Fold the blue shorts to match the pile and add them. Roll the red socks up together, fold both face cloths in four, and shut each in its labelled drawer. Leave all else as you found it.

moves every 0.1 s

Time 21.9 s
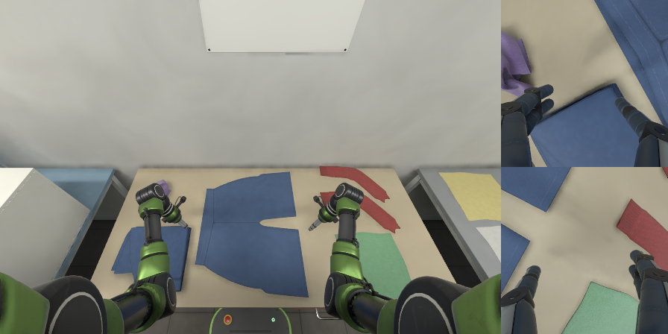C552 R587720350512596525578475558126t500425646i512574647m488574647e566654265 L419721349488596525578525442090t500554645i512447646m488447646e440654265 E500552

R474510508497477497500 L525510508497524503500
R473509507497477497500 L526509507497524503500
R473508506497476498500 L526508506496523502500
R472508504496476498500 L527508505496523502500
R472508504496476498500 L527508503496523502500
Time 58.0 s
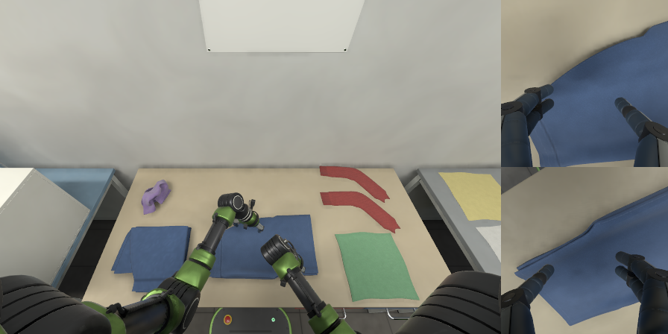C552 R539726301498599514406493533090t500446646i512553646m488553646e568656228 L501725341498599511594505467090t500554646i512447647m488447647e456654263 E500552

R470511494491480498500 L556512530494481498500
R471510493491480497500 L558508527494480498500
R472508493492481497500 L557505522494481498500
R480506494494486498500 L542502515496486498500
hold
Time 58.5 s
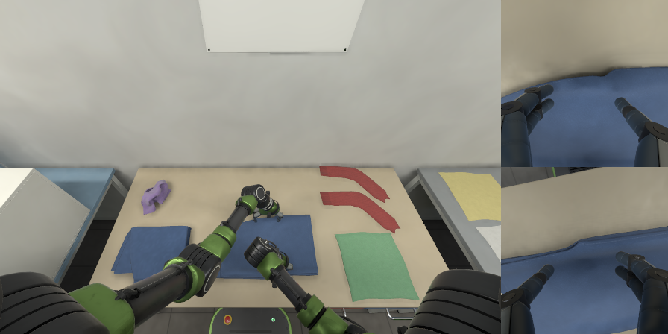C552 R527731299500600501400500506090t500446646i512553646m488553646e564657235 L525729353499600501600501494090t500554646i512447647m488447647e469646281 E500552

L509499502500496499500
R498499498 L502499499
hold
hold
hold
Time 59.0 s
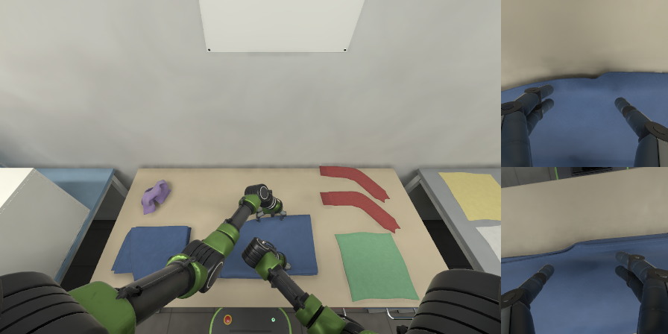C552 R526731298500600500400500503090t500446646i512553646m488553646e564657236 L527729354500600500600500498090t500554646i512447647m488447647e470645282 E500552

hold
R499504500 L499504498
R499508501 L499510495
R499512501 L499514493
R500513501501500501500 L499516493499501500500
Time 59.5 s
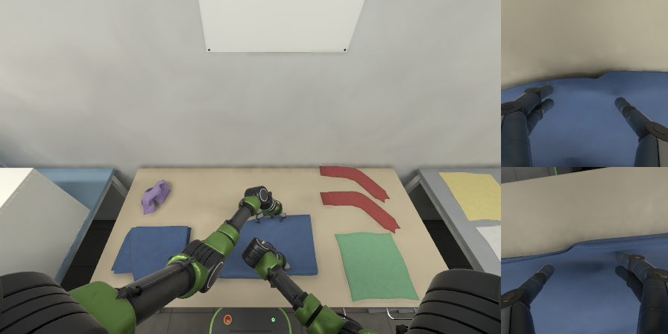C552 R525733299500600500400500503090t500446646i512553646m488553646e563657236 L527733353500600500600500498090t500554646i512447647m488447647e470645282 E500552

R499513502 L499516493
R499512502 L499515494
R499508501 L500511495
hold
hold
